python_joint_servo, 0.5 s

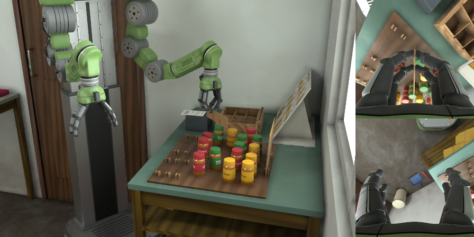R joints 9 -25 90 52 111 158 12, 462 -260 1021, 0 0 -100, 0 100 0, 126, tips 18 -74 147, 18 74 147, -18 74 147, -18 -74 147. L joints 18 -19 60 77 105 165 -16, 433 308 958, 0 -1 -100, 23 97 -1, 0, tips 19 6 145, 18 -7 145, -18 -6 146, -18 6 146. Torso joints 774. Base. Camera 1670 -800 1502, -75 57 -33, 60 80 -2
right.servo_j([0.165, -0.441, 1.574, 0.900, 1.940, 2.760, 0.204])
right.gripper.move(0.126)
right.move_thumb(0.018, -0.074, 0.147)
right.move_index(0.018, 0.074, 0.147)
right.move_middle(-0.018, 0.074, 0.147)
right.move_ring(-0.018, -0.074, 0.147)
left.servo_j([0.309, -0.333, 1.046, 1.351, 1.835, 2.881, -0.285])
left.gripper.move(0.000)
left.move_thumb(0.019, 0.006, 0.145)
left.move_index(0.018, -0.007, 0.145)
left.move_middle(-0.018, -0.006, 0.146)
left.move_ring(-0.018, 0.006, 0.146)
torso.move(0.774)
base.move(0.000, 0.000, 0.000)

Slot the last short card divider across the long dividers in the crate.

right.servo_j([0.164, -0.440, 1.573, 0.900, 1.940, 2.759, 0.205])
left.servo_j([0.657, -0.337, 1.051, 1.343, 1.840, 2.870, -0.281])
left.move_thumb(0.019, -0.014, 0.133)
left.move_index(0.018, 0.023, 0.127)
left.move_middle(-0.018, 0.024, 0.126)
left.move_ring(-0.018, -0.024, 0.126)
